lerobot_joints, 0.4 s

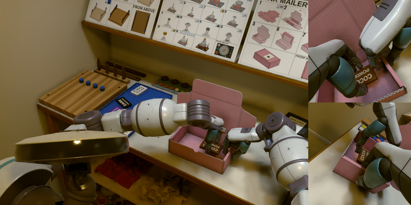R joints 115 46 -75 80 121 -72 -63, 819 -177 867, 0 15 -99, -2 99 15, 0, tips 21 51 153, 24 76 154, 9 56 78. L joints 110 18 -67 97 41 -96 67, 817 -89 891, 0 -1 -100, -100 -1 0, 47, tips 21 -21 153, 30 -88 155, 6 -88 155. Torso joints 282. Base. Camera -223 -468 1852, 69 44 -57, 54 -84 0
{"right_j1.pos": 115.1, "right_j2.pos": 45.8, "right_j3.pos": -74.8, "right_j4.pos": 79.5, "right_j5.pos": 121.2, "right_j6.pos": -72.4, "right_j7.pos": -63.2, "right_grip.pos": 0, "right_thumb_x.pos": 20.8, "right_thumb_y.pos": 51.1, "right_thumb_z.pos": 153.2, "right_index_x.pos": 23.7, "right_index_y.pos": 76.4, "right_index_z.pos": 153.9, "right_middle_x.pos": 9.2, "right_middle_y.pos": 56.0, "right_middle_z.pos": 78.1, "left_j1.pos": 110.3, "left_j2.pos": 17.8, "left_j3.pos": -67.3, "left_j4.pos": 97.0, "left_j5.pos": 40.8, "left_j6.pos": -95.8, "left_j7.pos": 66.7, "left_grip.pos": 39, "left_thumb_x.pos": 20.8, "left_thumb_y.pos": -20.8, "left_thumb_z.pos": 153.5, "left_index_x.pos": 29.9, "left_index_y.pos": -88.0, "left_index_z.pos": 154.9, "left_middle_x.pos": 5.5, "left_middle_y.pos": -88.2, "left_middle_z.pos": 154.9, "t1.pos": 282.2, "forward.pos": 0.0, "left.pos": 0.0, "turn_left.pos": 0.0}

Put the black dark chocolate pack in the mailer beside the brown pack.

{"right_j1.pos": 115.0, "right_j2.pos": 45.6, "right_j3.pos": -75.0, "right_j4.pos": 79.3, "right_j5.pos": 121.0, "right_j6.pos": -72.4, "right_j7.pos": -63.3, "right_grip.pos": 0, "right_thumb_x.pos": 19.8, "right_thumb_y.pos": 58.4, "right_thumb_z.pos": 150.8, "right_index_x.pos": 24.7, "right_index_y.pos": 68.6, "right_index_z.pos": 151.9, "right_middle_x.pos": 9.2, "right_middle_y.pos": 55.9, "right_middle_z.pos": 78.2, "left_j1.pos": 112.2, "left_j2.pos": 22.5, "left_j3.pos": -63.0, "left_j4.pos": 100.0, "left_j5.pos": 45.0, "left_j6.pos": -97.7, "left_j7.pos": 62.0, "left_grip.pos": 47, "left_thumb_x.pos": 21.3, "left_thumb_y.pos": -19.4, "left_thumb_z.pos": 153.5, "left_index_x.pos": 29.9, "left_index_y.pos": -95.0, "left_index_z.pos": 154.9, "left_middle_x.pos": 5.5, "left_middle_y.pos": -95.3, "left_middle_z.pos": 154.9, "t1.pos": 282.0, "forward.pos": -0.1, "left.pos": 0.0, "turn_left.pos": 0.0}
